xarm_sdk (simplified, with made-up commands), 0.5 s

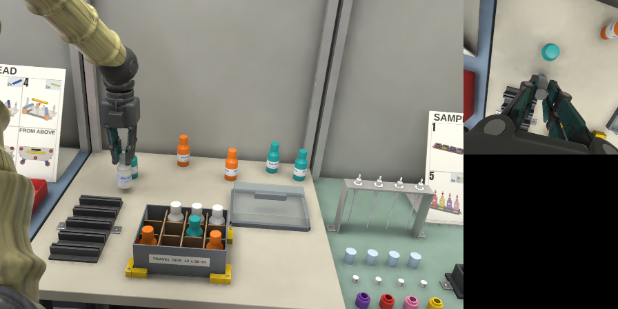R 788 -430 109, 0 0 -100, -39 -92 0, 19. Camera -192 -316 639, 81 -34 -47, -35 -93 7
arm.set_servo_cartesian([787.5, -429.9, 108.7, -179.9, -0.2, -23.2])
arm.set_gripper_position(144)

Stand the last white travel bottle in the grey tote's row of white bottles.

arm.set_servo_cartesian([757.2, -434.5, 206.3, -180.0, -0.3, -22.9])
arm.set_gripper_position(0)
